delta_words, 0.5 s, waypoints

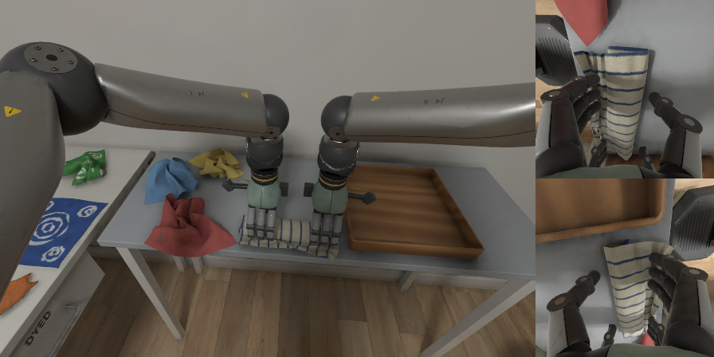R 138 519 417, 0 100 -1, -15 -1 -99, 71, tips 0 -46 145, 23 42 147, 0 43 147, -23 43 147. L -8 520 433, -1 100 -1, 16 1 99, 71, tips 0 45 145, 23 -43 147, 0 -43 147, -23 -43 147. Base. Camera 551, 0 66 76, 100 0 0

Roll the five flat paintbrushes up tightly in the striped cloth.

R left 1 down 2 away 4 tipnear 2 close 8t500506500i500497500m500496500r500496500 L down 2 away 11 tipnear 2 close 1t500501500i500502500m500502500r500502500
